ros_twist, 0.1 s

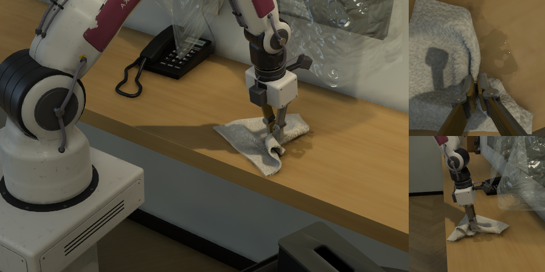R 526 -180 775, 20 -5 -98, -26 -97 0, 4. Camera -637 -726 1587, 71 45 -54, 55 -84 3

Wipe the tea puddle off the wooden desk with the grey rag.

twist: {linear: {x: -0.040, y: -0.150, z: -0.001}, angular: {x: -0.04, y: -0.03, z: -0.01}}
gripper: {position: 0.000}
